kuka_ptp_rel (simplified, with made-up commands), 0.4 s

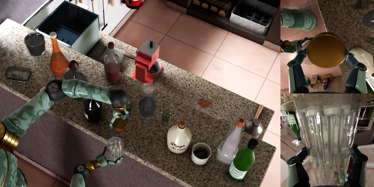R joints 60 0 -86 84 -29 -50 -2, 459 198 108, 84 55 -4, -55 84 -2, 59, tips 0 -32 96, 0 37 96. L joints 120 41 -117 63 -68 94 54, 469 277 222, -1 0 -100, 80 60 0, 64, tips 0 37 97, 0 -38 97. Torso joints 633. Camera 502 -579 1630, 3 58 -81, 100 -1 3

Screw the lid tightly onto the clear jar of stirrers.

R: PTP_REL {A1 -0.01, A2 -0.06, A3 -0.02, A4 -0.01, A5 0.00, A6 -0.06, A7 -0.03}
R: GRIP(44.0)
L: PTP_REL {A1 -1.05, A2 -8.27, A3 0.17, A4 -1.44, A5 3.50, A6 -1.59, A7 29.07}
L: GRIP(48.6)
